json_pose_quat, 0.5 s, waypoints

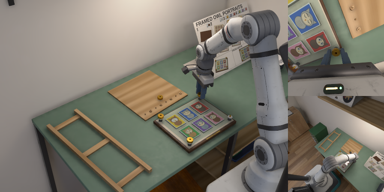R 533 -123 52, 0 0 -100, 96 -27 0, 31. Base. Camera -319 810 1032, 63 -46 -63, -58 -81 0
{"arm": {"position": [0.533, -0.123, 0.052], "rotation": [0.002, -0.798, -0.603, 0.000], "gripper": 0.031}, "base": [0.000, 0.000, 0.000]}

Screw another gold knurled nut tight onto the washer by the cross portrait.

{"arm": {"rotation": [0.000, -0.317, -0.948, -0.001]}}
